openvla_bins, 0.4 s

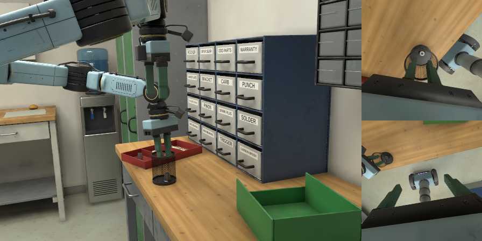R -61 -74 866, 4 98 19, 33 17 -93, 110. L -55 113 1146, 12 99 9, -74 15 -65, 25. Camera 420, -4 -98 -19

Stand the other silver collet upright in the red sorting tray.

128 128 128 128 128 128 255 132 167 132 128 128 128 59
